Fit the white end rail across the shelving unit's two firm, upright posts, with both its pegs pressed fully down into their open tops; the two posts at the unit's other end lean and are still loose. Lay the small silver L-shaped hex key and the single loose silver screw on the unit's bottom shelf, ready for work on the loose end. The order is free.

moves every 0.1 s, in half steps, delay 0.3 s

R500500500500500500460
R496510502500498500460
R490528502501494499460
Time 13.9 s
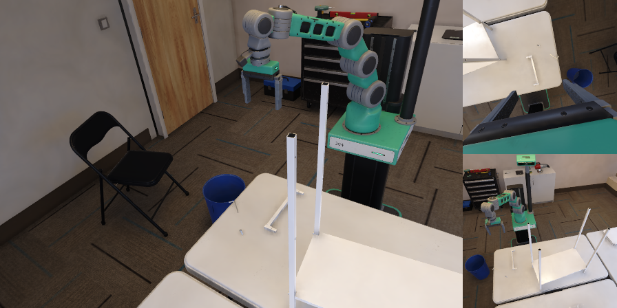C535 R516636509500600500418500557110e593596553

R482550502501490499500
R473568503501486499460
R468584506501484499460
R465598506500480497460
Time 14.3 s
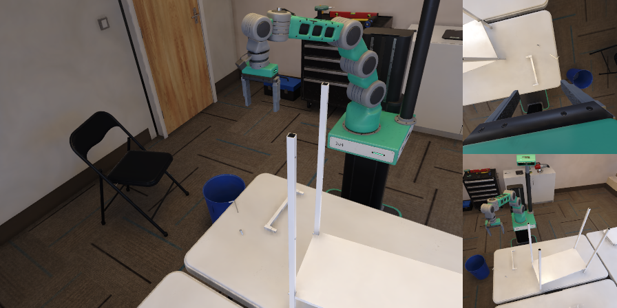C535 R514640509501600501416500555096e592596553

R462606506499478499460
R462606506497478500462
R463606507496480499500
R465606506496480499500
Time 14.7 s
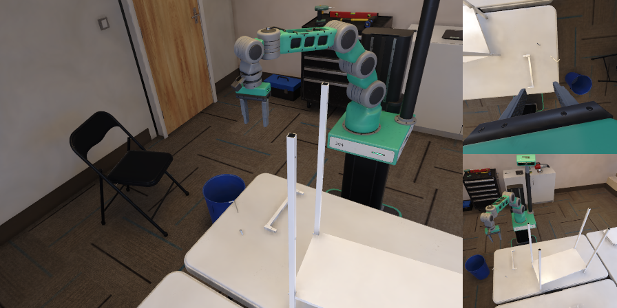C535 R508658510503600502410502544060e589599553

R465606506494478500500
R465608506494478500500
R465608506492478500500
R465608506492480500500
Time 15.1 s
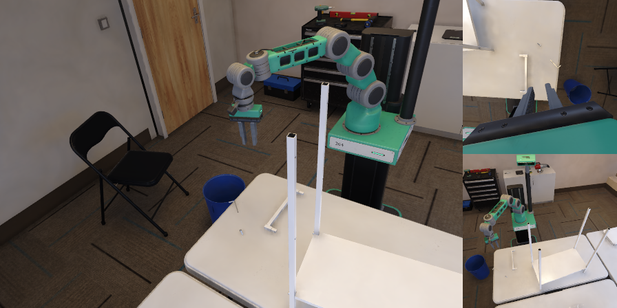C535 R501679511504600499405504530026e582603552

R468606506490480502500
R469606507490480502500
R469608507490480502500
R468610508490480502500
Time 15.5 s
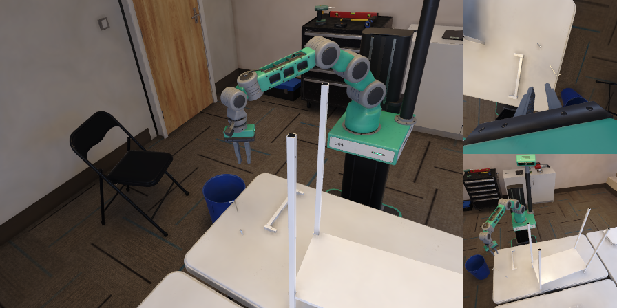C535 R494701512505600495401506515026e574611552

R468608506490480505500
R469608507489480506500
R472604507489480506500
R473600508489482506500
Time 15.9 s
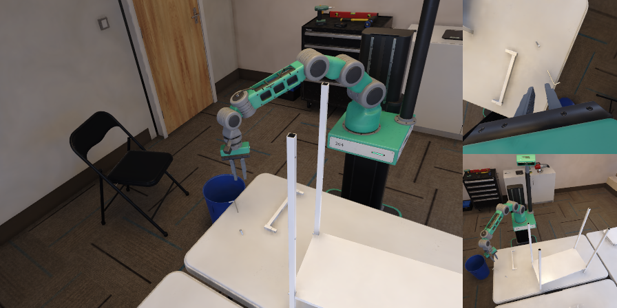C535 R488723514506599490400506501026e565622552

R476586505490484505500
R482570505492488506500
R486550503493492505500
R492534503496494504500
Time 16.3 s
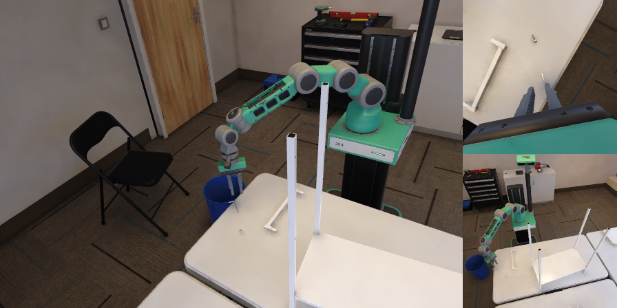C535 R482744515505598483401503487026e558635554

R494518500
R497506500
hold
hold
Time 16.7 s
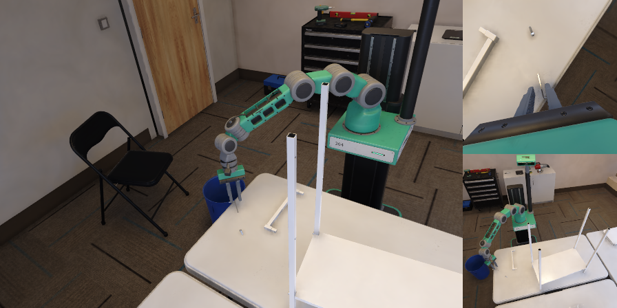C535 R480754516504598480402501481026e554644555

hold
R499512499
R500526497
R501534499
R500528500
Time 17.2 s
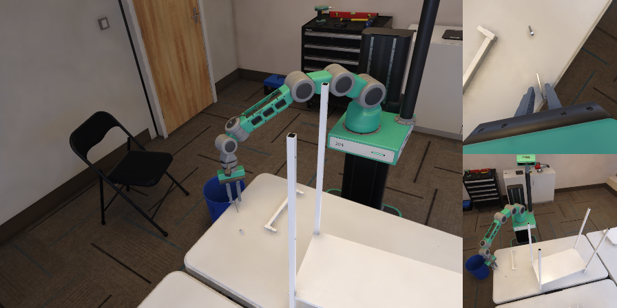C535 R480754516504598480402500481026e554644555

R500520500
R499514499
R500508500
hold
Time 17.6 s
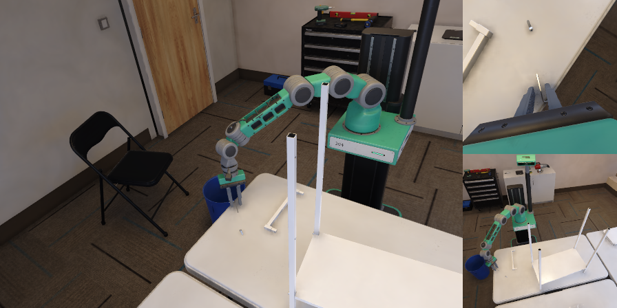C535 R480760516504598480402500481026e553648554

hold
R500502500
R500500500500500500474
hold
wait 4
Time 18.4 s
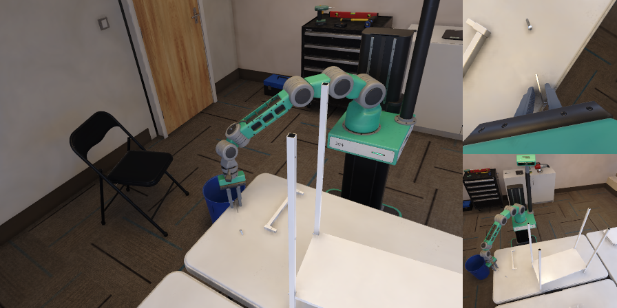C535 R480761516504598480402500481026e553649554

hold
hold
hold
hold
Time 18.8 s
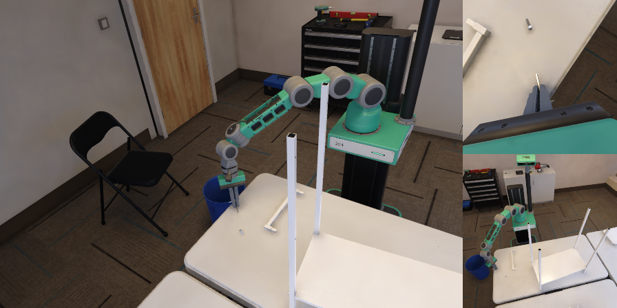C535 R480761516504598480402500481003e553649554

R500488500
R500476500
R500460500
R500454500
R500452500
R501458501
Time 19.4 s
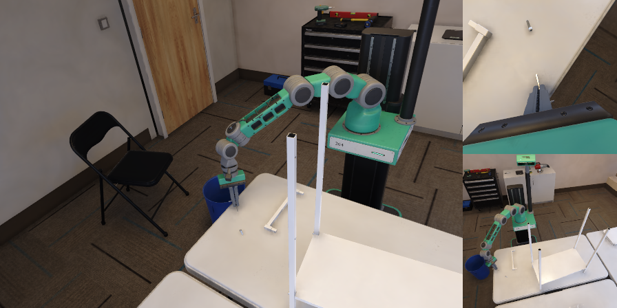C535 R480759516504598480402500481003e554647554

R500472500
hold
hold
hold
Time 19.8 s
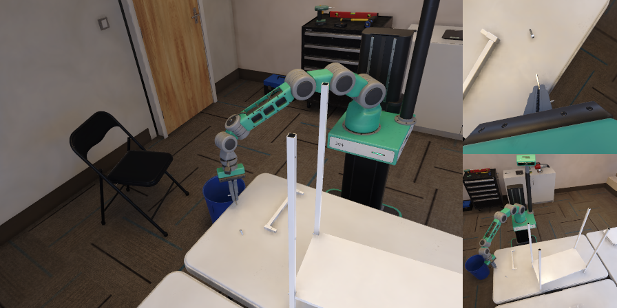C535 R480750516504598480402500481003e555641555

hold
R522492488
R547484475500498497500
R572474463
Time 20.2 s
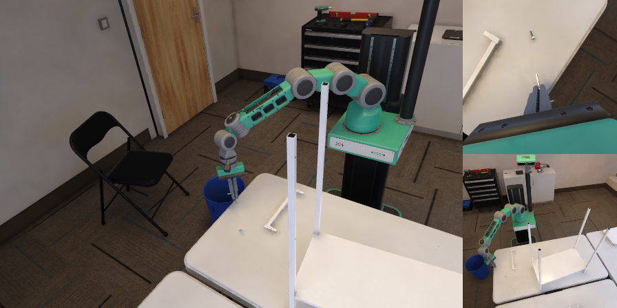C535 R480749516504598480402500481003e555641555

R586470457
R594466451
R598466449
R601466449501498499500
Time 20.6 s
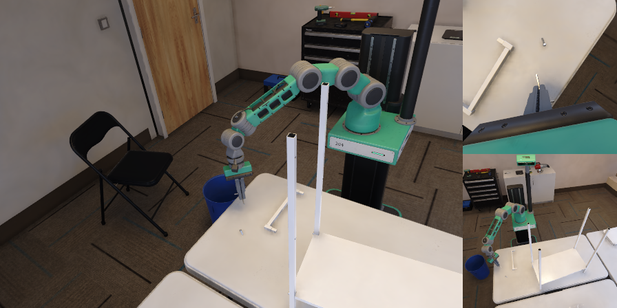C535 R490745510505598480402501480003e559633553

R603466450500498500500
R601466449
R600468451499498501500
R600466448
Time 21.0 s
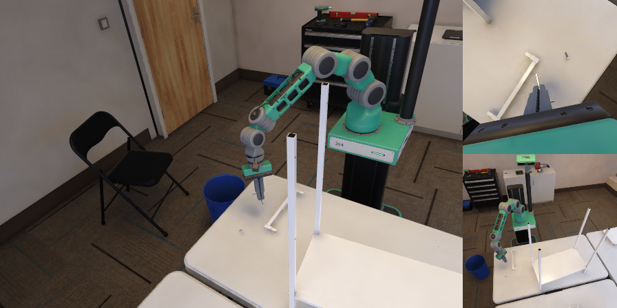C535 R510738500504598480402500480003e571619549

R600466448499498501500
R597466448497498503500
R598468446497498503500
R597468445496498504500
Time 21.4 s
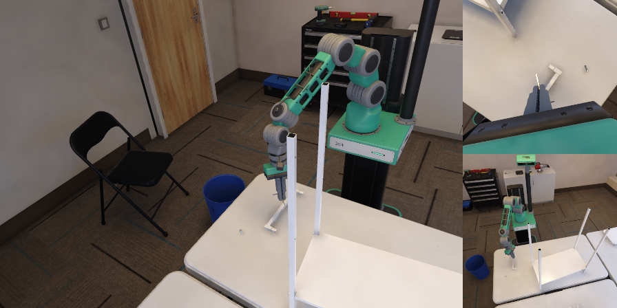C535 R530732490503598479402498479003e585608547

R594468442496498504500
R594470440494498503500
R591470434494500503500
R588470428
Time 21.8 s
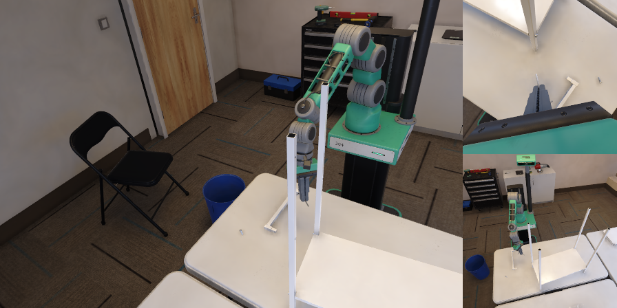C535 R550725480499597477403494478002e599601547

R583472422497498503500
R573474412
R563480405499500499500
R548482398501502496500
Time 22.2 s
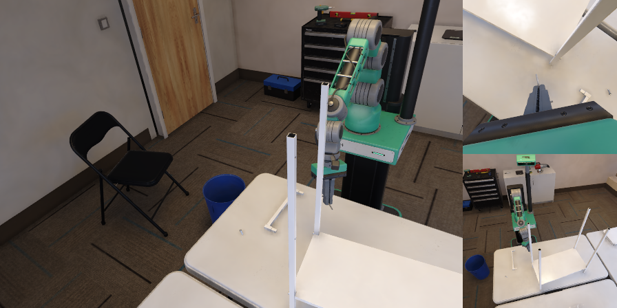C535 R568719466497597475403491478003e609597547

R535486391503502494500
R527490389503502494500
R519494387503502494500
R512498386503502494500
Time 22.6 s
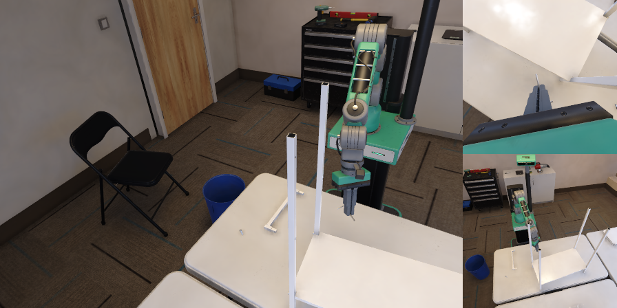C535 R580715447497597476403492478003e612599539

R507504384503502494500
R502514385503502494500
R498526392500502494500
R498544414
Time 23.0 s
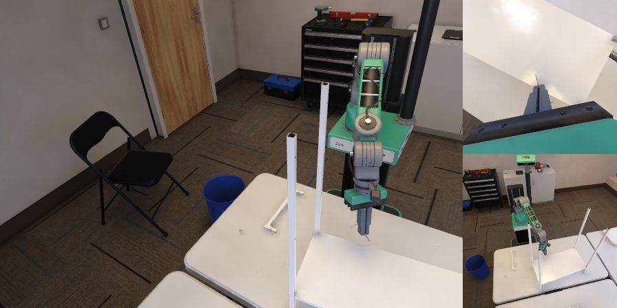C535 R584714424501598479402497479003e609610523

R496558442
R497556470
R497548489
R499534499
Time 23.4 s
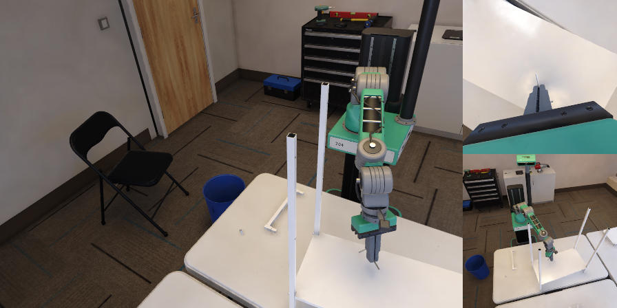C535 R585720405504598481402500480003e606629506

R499520501500500500518
R500508500
hold
hold
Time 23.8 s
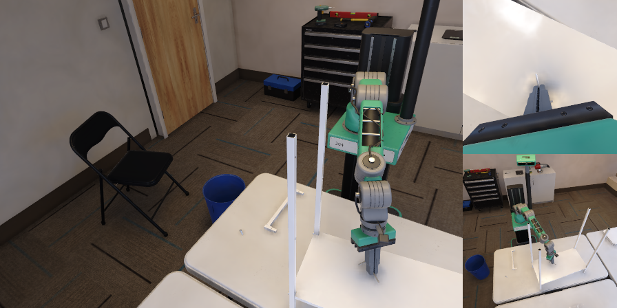C535 R585729402504598479402500480003e605638503

hold
hold
hold
hold
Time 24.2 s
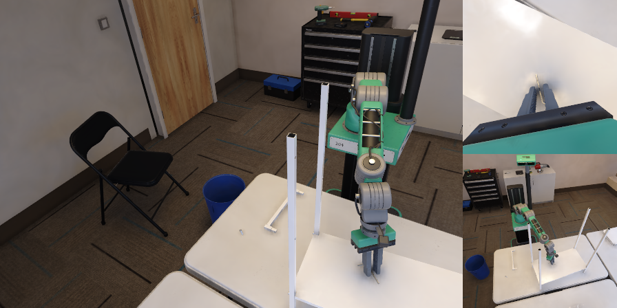C535 R585730402504598480402500480021e605638502

R500480500
R499462504500502500527
R499446521500508500500
R501448547500516500500
R502462575497524503500
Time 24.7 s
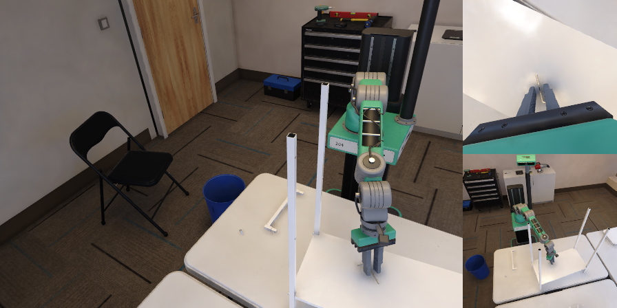C535 R585728402504598480402500480021e605638502

R501484602496530504500
R498504615497534506500
R493514616496534507500
R488524614496534507500
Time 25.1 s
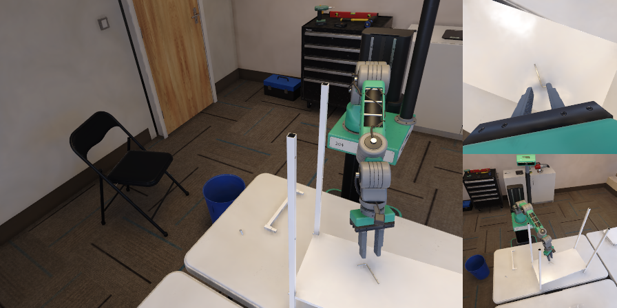C535 R585719413500597478400499493037e607623510

R479528611495534506500
R463532605496532504500
R450538598497532503500
R434540586499530501500
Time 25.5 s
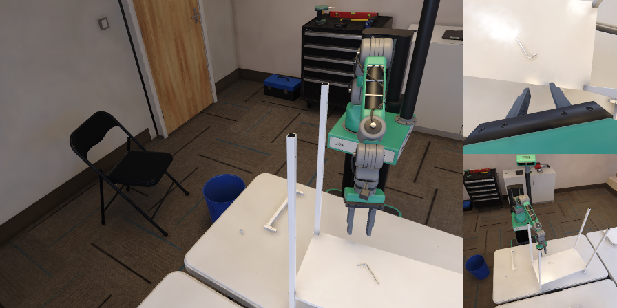C535 R583722436490596475402494517048e612607526

R422540575499528499500
R411538567500526497500
R406536560501526496500
R403532552501526496500
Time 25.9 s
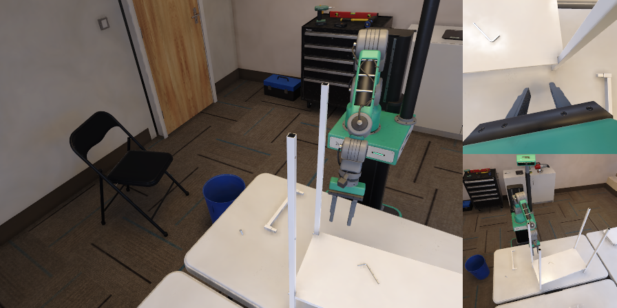C535 R572730455483595475408494538048e612603535

R400532547501524496500
R395530540501524496500
R392530534501526496500
R391528527501526496500
